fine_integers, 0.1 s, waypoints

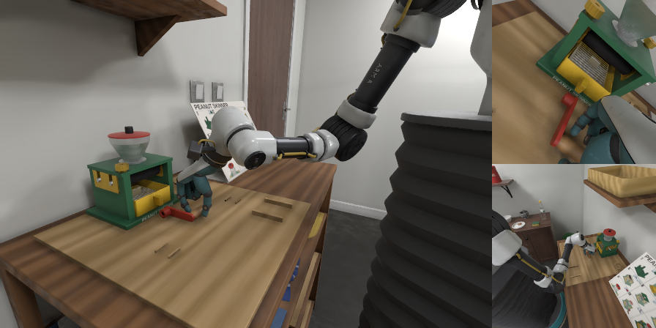R 391 -436 32, -4 6 -100, 50 -86 -7, 20, tips 15 22 124, 15 71 125, 6 44 74, -10 40 66, -21 39 60. Base. Camera 572 45 303, -53 -79 -29, -83 55 2
39057,-43615,3191,-29716,-7936,334,2034,1496,2211,12387,1539,7128,12491,612,4362,7422,-985,4000,6637,-2103,3924,5985,0,0,0

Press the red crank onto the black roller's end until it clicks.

39065,-43608,2715,-29731,-7929,317,1709,1496,2611,12387,1538,6828,12491,625,4324,7414,-989,4003,6667,-2130,3927,5940,20,1,1
